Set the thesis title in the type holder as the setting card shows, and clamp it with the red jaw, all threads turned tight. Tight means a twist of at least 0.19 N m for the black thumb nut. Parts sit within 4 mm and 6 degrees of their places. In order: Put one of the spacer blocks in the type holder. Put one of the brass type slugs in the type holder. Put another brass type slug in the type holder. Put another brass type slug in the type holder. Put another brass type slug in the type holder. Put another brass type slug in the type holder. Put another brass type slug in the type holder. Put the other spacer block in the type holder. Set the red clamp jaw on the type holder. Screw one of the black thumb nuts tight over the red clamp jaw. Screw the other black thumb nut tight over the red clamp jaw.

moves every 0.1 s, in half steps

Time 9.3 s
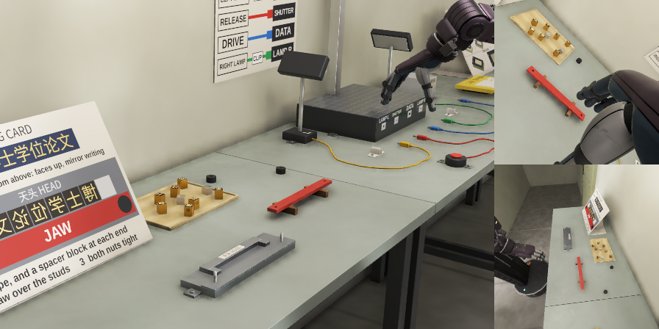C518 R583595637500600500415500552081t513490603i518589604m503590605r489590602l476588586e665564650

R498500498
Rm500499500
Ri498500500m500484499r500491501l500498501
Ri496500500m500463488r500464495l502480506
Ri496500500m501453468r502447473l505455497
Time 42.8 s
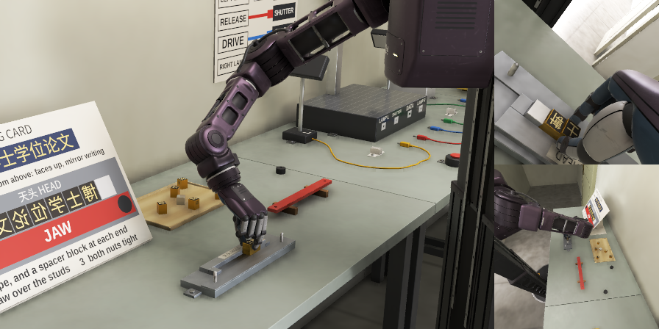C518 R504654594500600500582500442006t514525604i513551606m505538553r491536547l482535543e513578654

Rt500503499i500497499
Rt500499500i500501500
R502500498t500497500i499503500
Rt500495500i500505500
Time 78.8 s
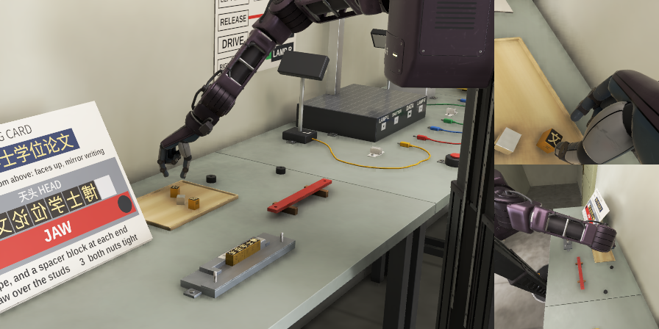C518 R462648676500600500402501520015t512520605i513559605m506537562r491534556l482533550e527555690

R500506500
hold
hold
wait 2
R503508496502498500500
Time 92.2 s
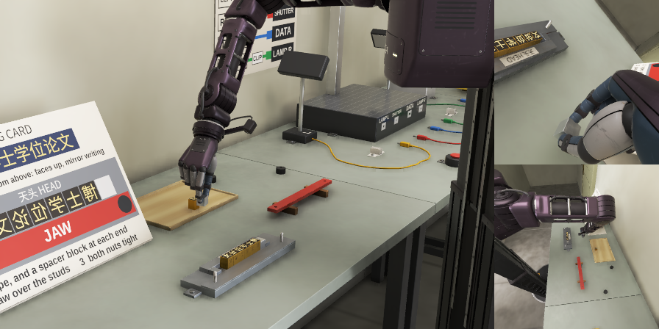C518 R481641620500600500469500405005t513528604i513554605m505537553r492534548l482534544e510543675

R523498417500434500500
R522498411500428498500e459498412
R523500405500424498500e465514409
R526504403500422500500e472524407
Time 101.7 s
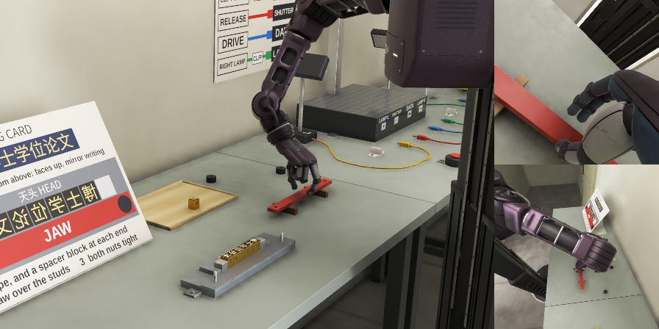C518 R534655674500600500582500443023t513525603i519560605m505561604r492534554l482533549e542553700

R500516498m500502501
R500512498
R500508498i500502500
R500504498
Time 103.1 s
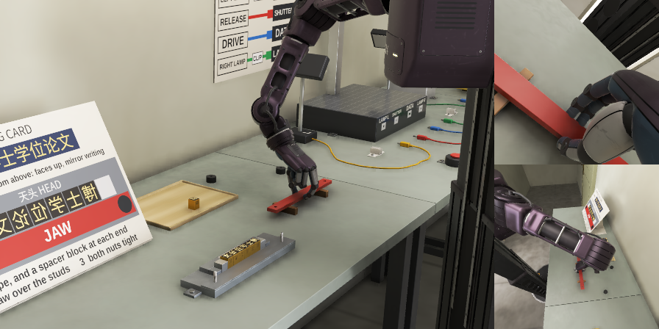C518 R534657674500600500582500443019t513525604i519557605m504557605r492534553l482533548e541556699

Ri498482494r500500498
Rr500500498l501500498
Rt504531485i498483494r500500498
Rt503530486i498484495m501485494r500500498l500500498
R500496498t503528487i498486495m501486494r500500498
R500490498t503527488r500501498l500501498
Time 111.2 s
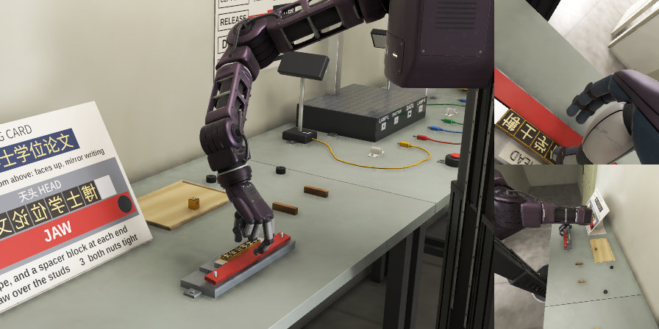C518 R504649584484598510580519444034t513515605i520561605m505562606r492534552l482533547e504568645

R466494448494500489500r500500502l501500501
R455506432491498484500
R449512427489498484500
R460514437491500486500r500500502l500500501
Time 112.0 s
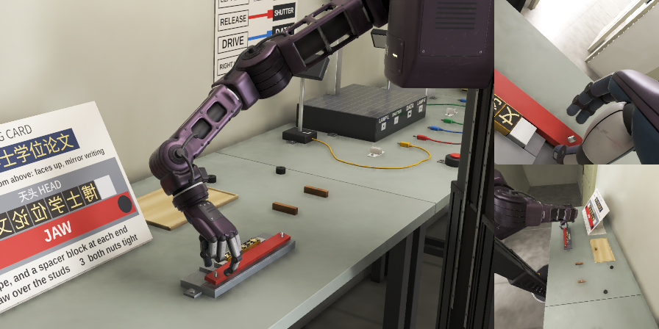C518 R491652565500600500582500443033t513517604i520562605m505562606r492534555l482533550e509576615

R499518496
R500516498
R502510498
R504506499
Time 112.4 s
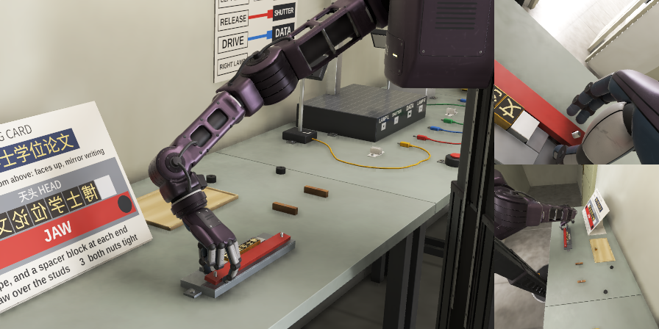C518 R490655564500600500582500443033t513517604i520562605m505562606r492534555l482533550e511578611

R505504497
R507504495
R507502495
R507502495
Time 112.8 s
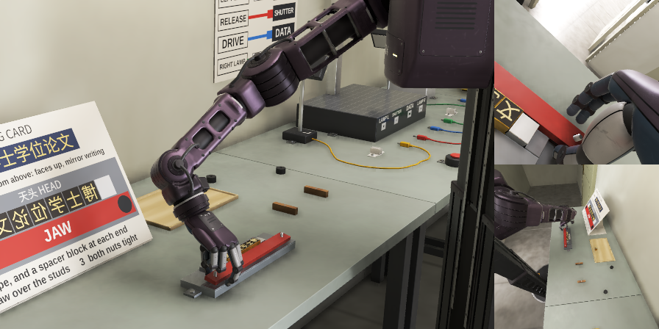C518 R491656563500600500582500443033t513517604i520562605m505562606r492534555l482533550e512578611

R505502497
R505504497
hold
R500502500
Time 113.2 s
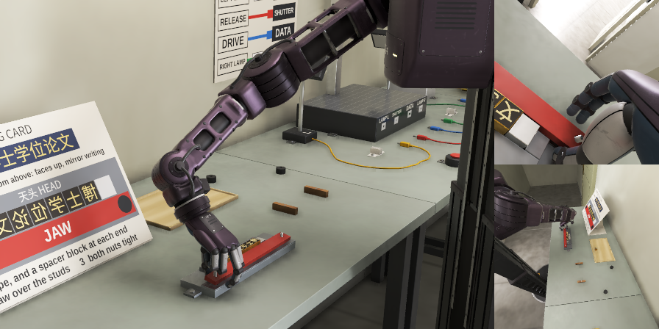C518 R491657563500600500582500443034t513515604i520562605m505562606r492534555l482533550e512578610

R495500503t500503500
R495500503
R495500503
R497500504t500499500
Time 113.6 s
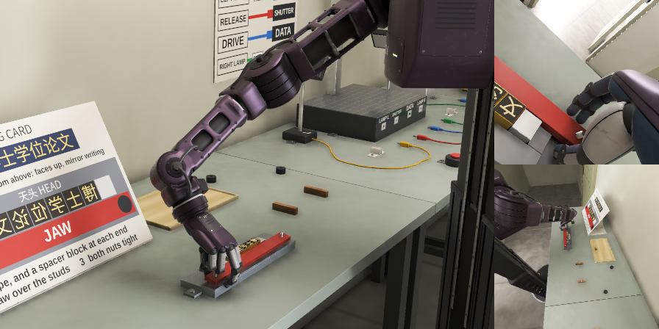C518 R490657564500600500582500443032t513518604i520562605m505562606r492534555l482533550e513578608

Rt500499500
hold
hold
R500488500
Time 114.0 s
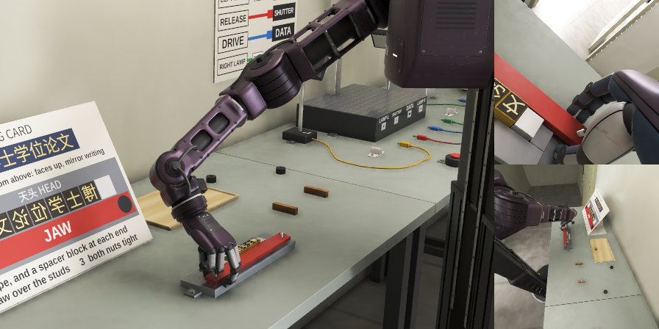C518 R490657564500600500582500443033t513517604i520562605m505562606r492534555l482533550e513578608

R500478500
R500484502
R502500500
R505506497
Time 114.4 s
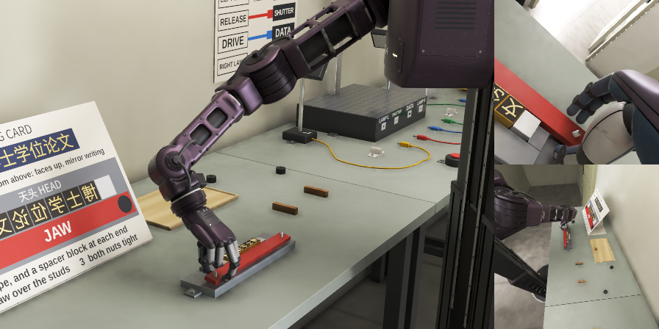C518 R490655564500600500582500443033t513517604i520562605m505562606r492534555l482533550e511577612

R507504495
R509502496
R509502496
R507502497
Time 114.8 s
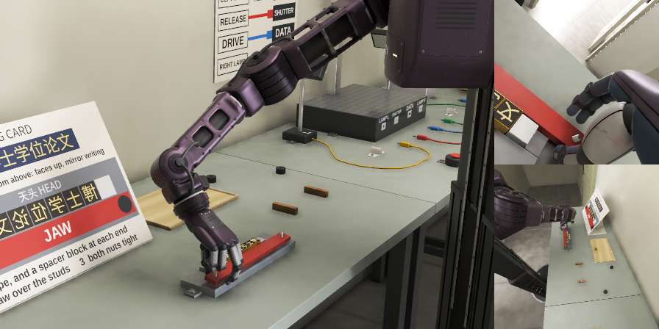C518 R491656563500600500582500443033t513517604i520562605m505562606r492534555l482533550e511578612

R505502497
R505504497
hold
R500502502
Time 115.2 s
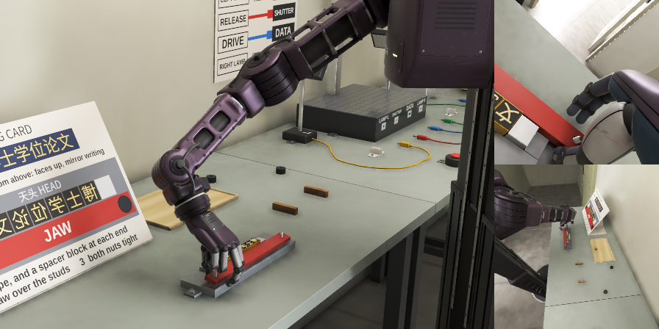C518 R491656563500600500582500443034t513515605i520562605m505562606r492534555l482533550e512578611

R495500505t500502500
R493500505
R493500503
hold
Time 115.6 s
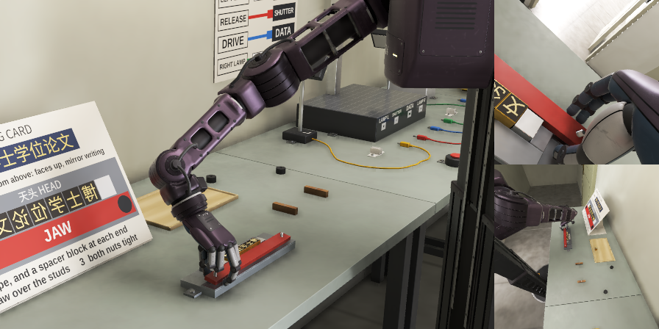C518 R490657564500600500582500443032t513517605i520562605m505562606r492534555l482533550e512578610

R500498500
hold
hold
hold
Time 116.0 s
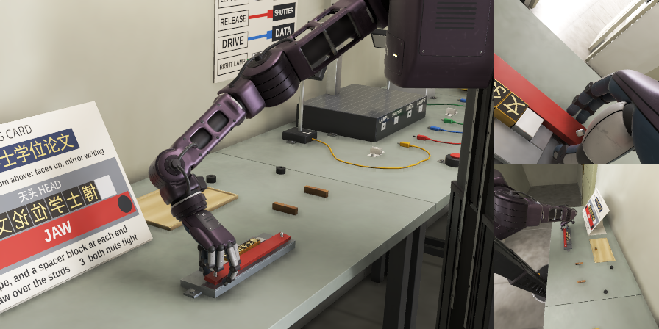C518 R490656564500600500582500443032t513517605i520562605m505562606r492534555l482533550e512578610

R502492498
R502484498
R502490500
R502502500
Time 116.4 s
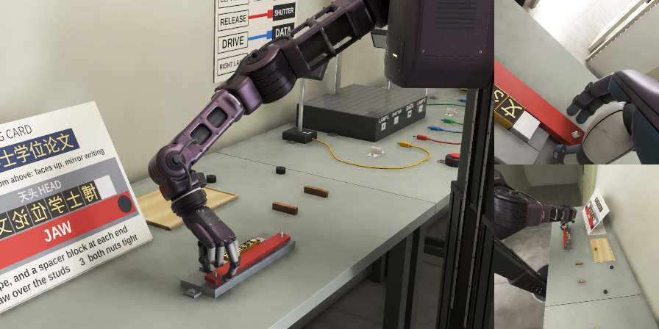C518 R490655564500600500582500443032t513517605i520562605m505562606r492534555l482533550e511577612

R505506497
R507504493
R509502496
R509502496
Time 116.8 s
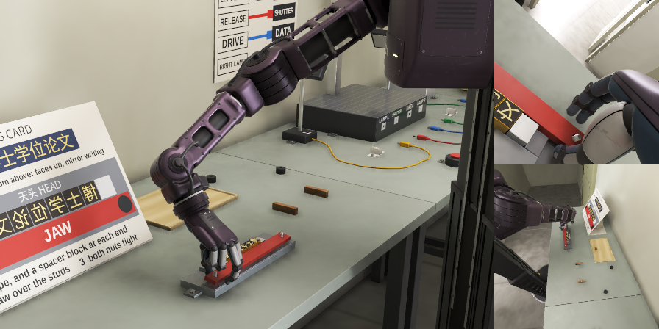C518 R491656563500600500582500443032t513517605i520562605m505562606r492534555l482533550e511578612

R507502497
R507502495
R505504497
Rt500501500
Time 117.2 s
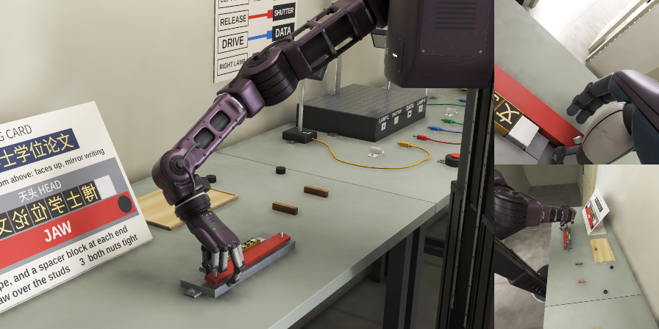C518 R492656563500600500582500443034t512515605i520562605m505562606r492534555l482533550e512578612

R498502500
R495500503
R493500505t500502500
R493500505
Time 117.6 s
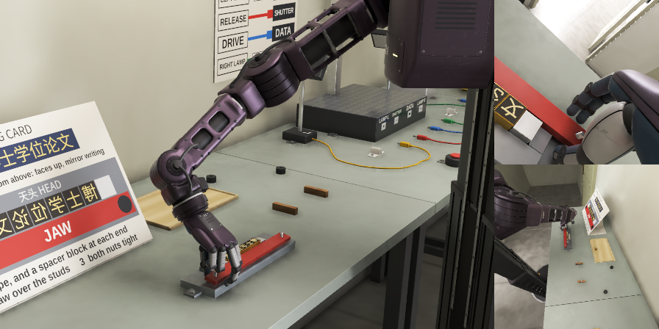C518 R491657564500600500582500443033t513516605i520562605m505562606r492534555l482533550e512578610

hold
R500498500500498502500
hold
hold
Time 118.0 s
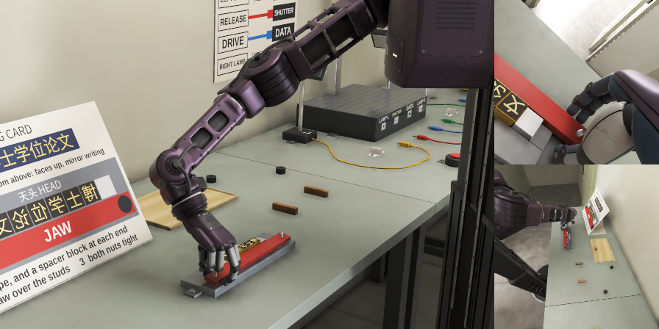C518 R490657564500600500583500444032t513517605i520562605m505562606r492534555l482533550e512578610

hold
R504498501496500509500
R506498501492500519500
R507496504489500522500
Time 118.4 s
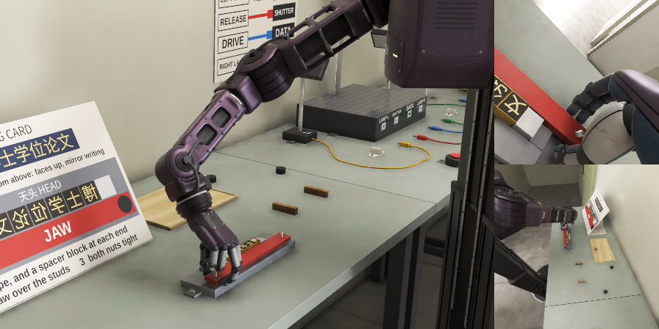C518 R490656564491600497583506444032t513517605i520562605m505562606r492534555l482533550e510578618

R506496501490500520500
R504498499493500513500
hold
R502500498
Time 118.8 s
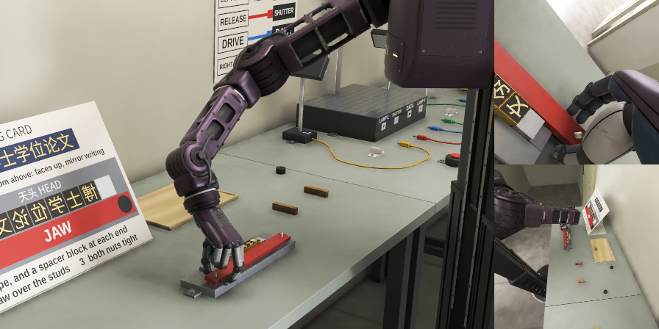C518 R490656564483598493582510444032t513517605i520562605m505562606r492534555l482533550e508577625

Rt500505500i500495500m500494500
hold
Rt500505500i500495500m500494500
R502500498500500502500t500505500i500495500m500498500
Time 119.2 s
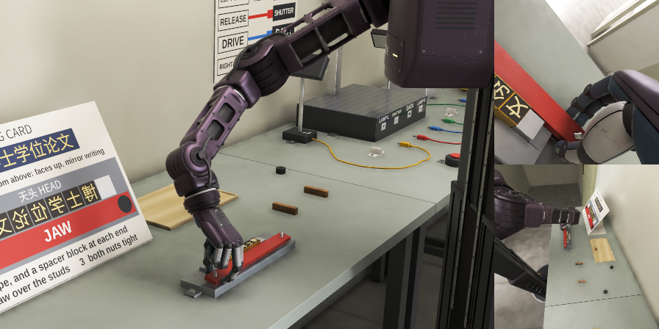C518 R490656564483598493582510444023t513522605i520558606m505557606r492534555l482533550e508577625

Rt501507498i500496499m500496498
Rt501517494i499492497m500492496r500500498l500500498
R500500500498500498500t503526490i498488496m499488495l501500498
R500498502494500489500i498486496m499488495r500500497
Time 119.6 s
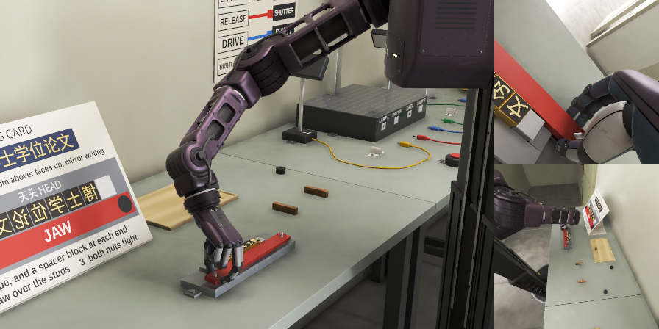C518 R490656564483598492582509444021t513524604i520558605m505556605r492534554l482533549e508577625

R498496502487500481500i498485496m499487495l501500498
R498496502482500476500r500500498
R498496502483500474500i499488496r500500498l500500498
R500498500487500481500
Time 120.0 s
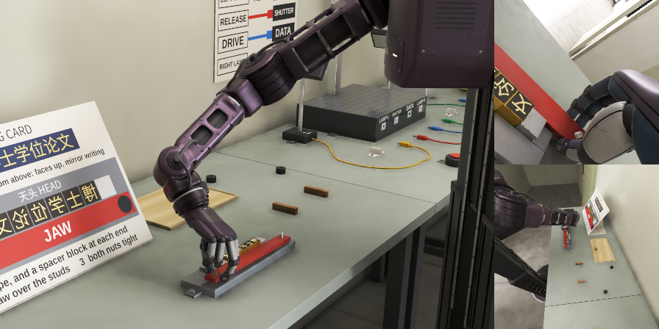C518 R490656564501598480582488444019t512524604i519555605m504556605r492534551l482533546e511580621

R502502498t503525490r500500498l500500498
R502504498502502502500
R502502498505502507500t503524491r500500498l500501498
R502502498506500509500
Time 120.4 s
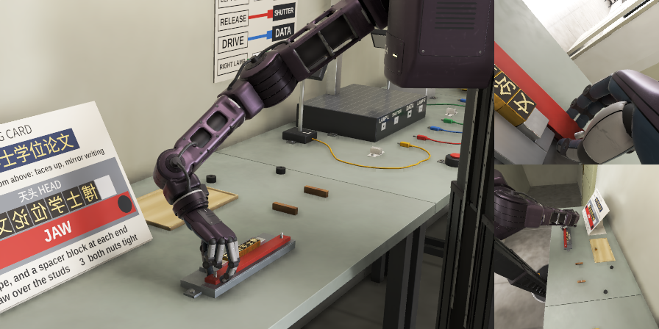C518 R490657564500598481582489443019t512524604i520555605m504555605r492534549l482534544e511581620

R502502498506500509500t503523491i499490497m500488495r500501498
hold
R502502498502500502500t502522492m500489495l500501499
Rr499501499
hold
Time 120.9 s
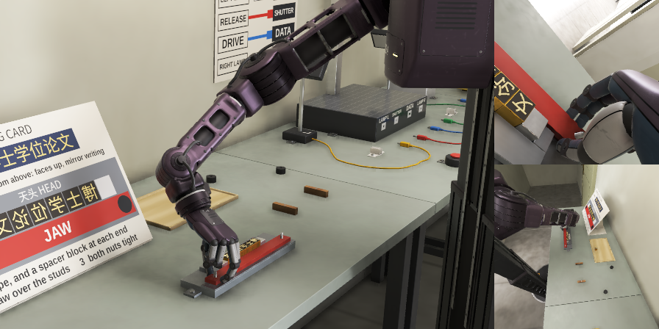C518 R490657564497599483582493443019t512524604i520555605m505556605r491536547l482535543e511580622

Rm500489496r500501499
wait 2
Rt501511497i499495499m500494498
R502504498t500499500i500499500m499500500
Rt500498500i500502500m500502500
Rt500497500i500505500m500504500
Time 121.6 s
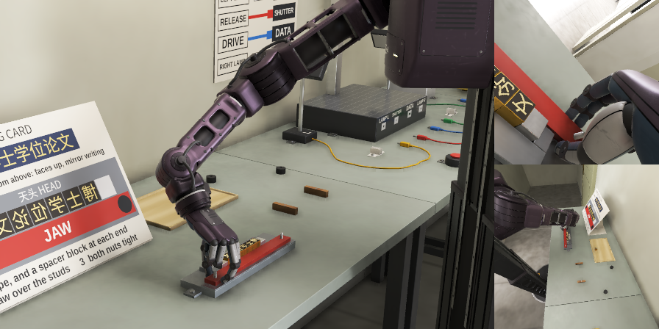C518 R490657564497599483582493443023t512521604i520556605m505557606r492536547l482535543e511580621

Rt500495500i500508501m500506500r500499501l500500501
Rt500495500i500509501r500499503l501498502
Ri500503500r500497504l500498504
R500502500r500499505l500499503
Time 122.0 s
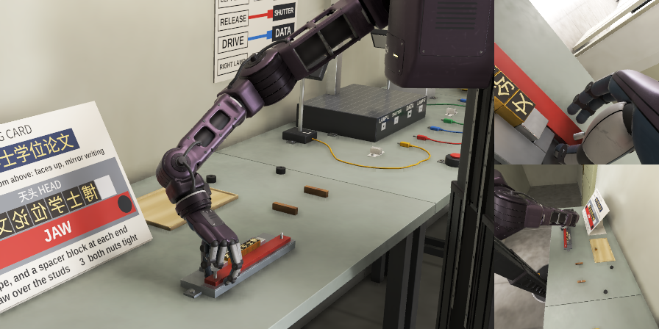C518 R490657564496599483582493443032t512518604i520563605m505562606r492533550l482533546e511580621

Rr500500504
Ri500499500r500500502l500500501
Rt500496500r500500502l500500501
Rt501496501l500500501
Rr500500502l500500501
R502500500t501494501i500502500m500501500l501500503
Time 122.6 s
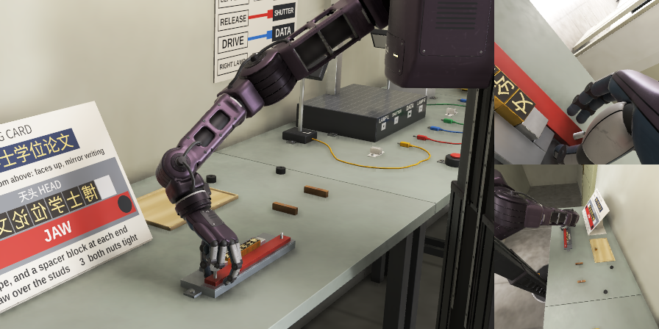C518 R490657564496599483582494443033t512517604i520562605m505563606r492534555l482533548e511580621

R500492500
R500482500
R502466498t500499500
R505454505t500502500
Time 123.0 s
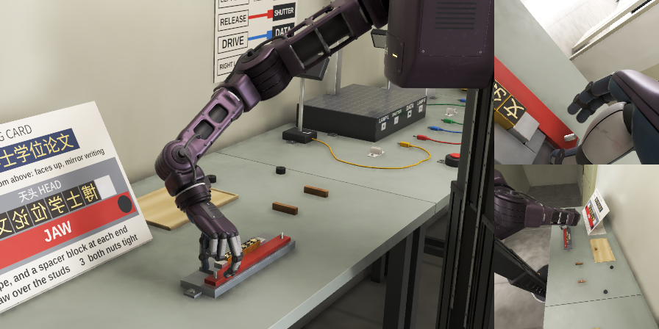C518 R490653564496599484582494443039t513512605i520564605m505563606r492533555l482533550e509579624

R508454532502498500500
R515462566
R521472598502496498500
R524480615502492498500
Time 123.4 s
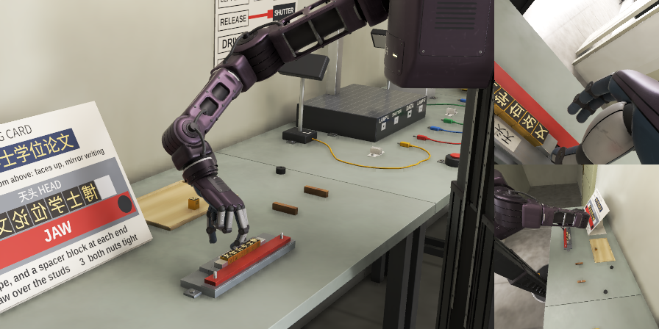C518 R493645579496599485583495445037t513514605i520564605m505563606r492533555l482533550e506573642

R527486622504490499500
R528490624504488499500
R528492624505484497500
R528494626505482497500
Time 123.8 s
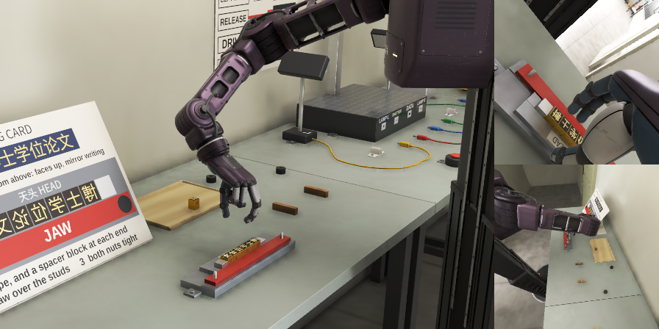C518 R499643605498599487588496453037t513514605i520564605m505563606r492533555l482533550e511569663

R526496624504480499500
R526498626504478499500e531470569
R526500624504476499500e529466561
R526500626506474499500e526460554
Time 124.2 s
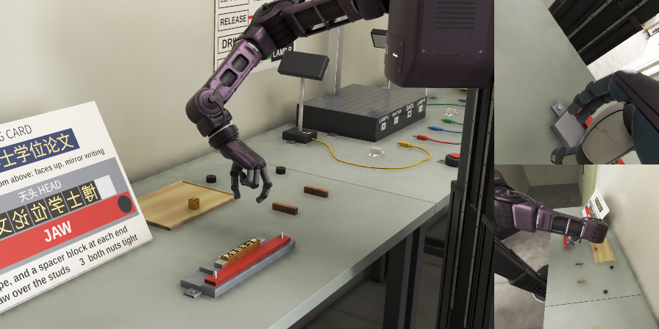C518 R505643631500599489594496467037t513514605i520564605m505563606r492533555l482533550e517563678

R526500626506472499500e523456547
R526500624506470501500e517456538
R526502626504466501500e523462537
R526502624504464501500e529474537
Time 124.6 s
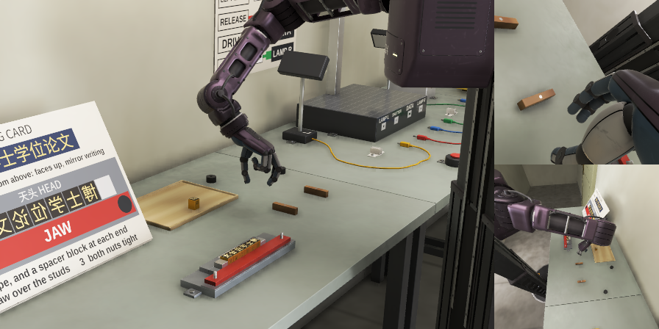C518 R509643653501600492599498485037t513514605i520564605m505563606r492533555l482533550e522554687

R526504626506462501500e534482535
R526504626506460501500
R526506624506458501500
R526508626506456501500
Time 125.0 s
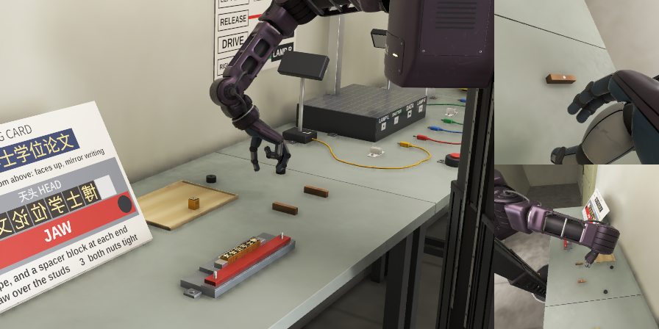C518 R516644682502600495599499516037t513514605i520564605m505563606r492533555l482533550e530551694

R526510626505454503500
R526510626505452503500
R526512624505450503500
R525516621504448503500
